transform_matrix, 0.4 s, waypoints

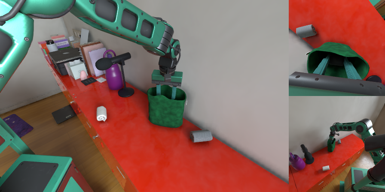R 707 501 798, 0 7 -100, -98 19 2, 57. Camera 672 -44 1228, -11 80 -59, 99 9 -6
matrix: -0.191 -0.982 -0.005 0.707 -0.979 0.190 0.070 0.501 -0.068 0.018 -0.998 0.798; gripper: 0.057

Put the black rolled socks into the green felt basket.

matrix: -0.199 -0.980 -0.003 0.706 -0.977 0.199 0.078 0.501 -0.076 0.019 -0.997 0.741; gripper: 0.092
